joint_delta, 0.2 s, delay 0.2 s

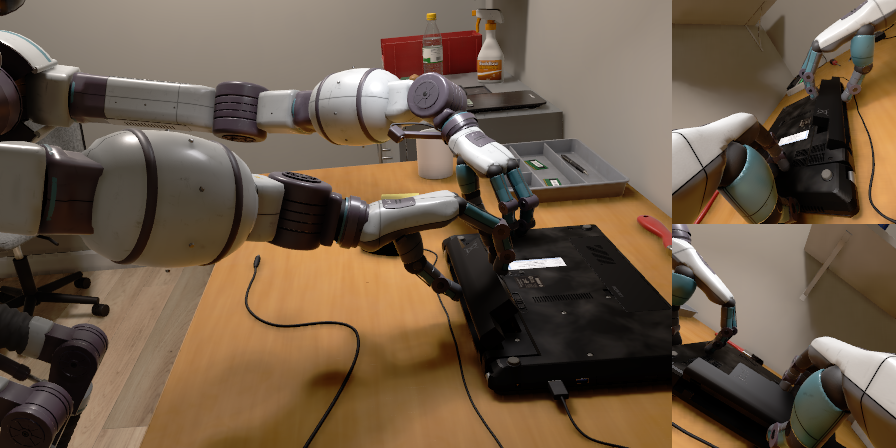R joints -34 123 55 99 8 -36 101, 958 -343 68, 57 -1 -82, 82 2 57, 47, tips 22 23 153, 29 90 155, 6 91 154. L joints 116 6 -64 45 91 -49 -36, 1035 -152 43, 16 -26 -95, -47 83 -30, 38, tips 21 -27 153, 30 -84 154, 6 -87 154. Torso joints 221. Camera 822 -1090 465, -5 92 -39, 100 1 -9

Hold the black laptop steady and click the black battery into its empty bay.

R479496511494478507523485t503531493i500480495m500490497 L499495499491500499496485t501495499i500501500m500503499
